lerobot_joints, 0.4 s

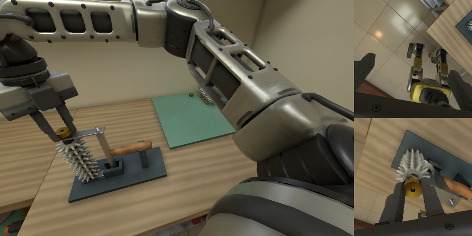R joints 113 20 -97 85 -68 93 54, 452 -52 1056, -1 0 -100, 19 -98 0, 26. L joints -21 147 56 75 140 -115 36, 365 233 1301, 0 0 -100, 0 -100 0, 110. Torso joints 382. Base. Head -46 37. Camera 101 -63 1270, 56 -57 -60, -72 -70 0
{"right_j1.pos": 113.0, "right_j2.pos": 19.6, "right_j3.pos": -97.4, "right_j4.pos": 85.5, "right_j5.pos": -68.1, "right_j6.pos": 92.5, "right_j7.pos": 54.0, "right_grip.pos": 23, "left_j1.pos": -20.6, "left_j2.pos": 146.8, "left_j3.pos": 56.0, "left_j4.pos": 75.1, "left_j5.pos": 140.3, "left_j6.pos": -115.0, "left_j7.pos": 35.8, "left_grip.pos": 100, "t1.pos": 382.4, "forward.pos": 0.0, "left.pos": 0.0, "turn_left.pos": 0.0, "pan.pos": -45.7, "tilt.pos": 36.6}

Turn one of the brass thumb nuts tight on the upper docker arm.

{"right_j1.pos": 116.7, "right_j2.pos": 19.1, "right_j3.pos": -102.6, "right_j4.pos": 85.5, "right_j5.pos": -64.4, "right_j6.pos": 88.9, "right_j7.pos": 106.2, "right_grip.pos": 19, "left_j1.pos": -20.6, "left_j2.pos": 146.8, "left_j3.pos": 56.0, "left_j4.pos": 75.0, "left_j5.pos": 140.3, "left_j6.pos": -115.0, "left_j7.pos": 35.8, "left_grip.pos": 100, "t1.pos": 382.3, "forward.pos": -0.1, "left.pos": 0.0, "turn_left.pos": 0.0, "pan.pos": -45.7, "tilt.pos": 36.6}
